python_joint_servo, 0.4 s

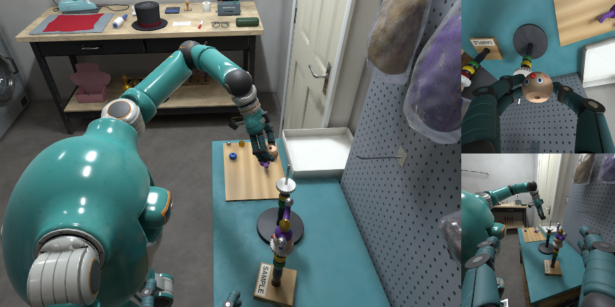R joints 15 46 62 127 -43 89 -120, 266 -306 411, 32 95 -7, 94 -31 13, 126, tips 0 -75 146, 12 74 147, -12 74 147. L joints 104 79 -65 122 -88 77 136, 476 175 296, 39 -17 -90, 39 92 0, 41, tips 0 29 145, 12 -28 146, -12 -29 146. Torso joints 455. Base. Camera 323 -564 934, 4 76 -65, 100 -6 -1
right.servo_j([0.267, 0.797, 1.075, 2.213, -0.742, 1.555, -2.096])
right.gripper.move(0.126)
right.move_thumb(0.000, -0.075, 0.146)
right.move_index(0.012, 0.074, 0.147)
right.move_middle(-0.012, 0.074, 0.147)
left.servo_j([1.809, 1.382, -1.140, 2.129, -1.543, 1.344, 2.380])
left.gripper.move(0.041)
left.move_thumb(0.000, 0.029, 0.145)
left.move_index(0.012, -0.028, 0.146)
left.move_middle(-0.012, -0.029, 0.146)
torso.move(0.455)
base.move(0.000, 0.000, 0.000)

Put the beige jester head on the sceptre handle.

right.servo_j([0.267, 0.797, 1.074, 2.214, -0.743, 1.555, -2.095])
left.servo_j([1.973, 1.156, -1.131, 1.885, -1.524, 1.515, 2.495])
left.gripper.move(0.026)
left.move_thumb(0.000, 0.019, 0.142)
left.move_index(0.012, -0.020, 0.144)
left.move_middle(-0.012, -0.020, 0.144)
